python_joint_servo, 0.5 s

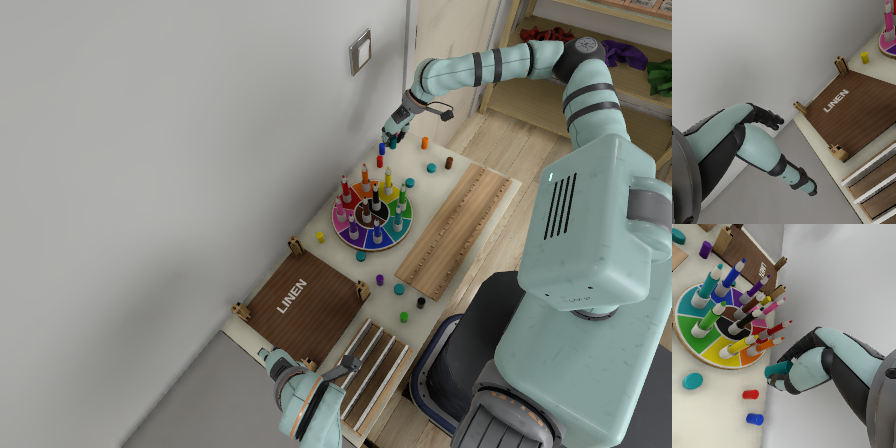R joints 84 84 -72 101 124 -55 -20, 564 -270 915, 12 -7 -99, 48 88 -1, 7, tips 13 26 105, 13 53 105, 5 37 54. L joints -1 94 39 138 112 -96 80, 397 328 1006, 0 0 -100, -100 0 0, 81, tips 13 10 103, 18 -89 104, 3 -90 105. Torso joints 167. Base. Camera 223 294 1684, 37 -32 -87, -80 -59 -12
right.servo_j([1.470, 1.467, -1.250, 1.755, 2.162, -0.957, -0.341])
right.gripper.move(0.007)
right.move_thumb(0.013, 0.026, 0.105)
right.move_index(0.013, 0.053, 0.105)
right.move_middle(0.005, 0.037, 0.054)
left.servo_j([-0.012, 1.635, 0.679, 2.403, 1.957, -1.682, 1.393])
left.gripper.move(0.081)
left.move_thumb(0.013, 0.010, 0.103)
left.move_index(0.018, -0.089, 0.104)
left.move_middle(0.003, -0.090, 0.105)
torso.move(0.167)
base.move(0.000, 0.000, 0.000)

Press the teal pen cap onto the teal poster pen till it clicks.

right.servo_j([1.532, 1.424, -1.172, 1.973, 2.275, -1.078, -0.383])
right.gripper.move(0.000)
right.move_thumb(0.013, 0.032, 0.103)
right.move_index(0.013, 0.047, 0.104)
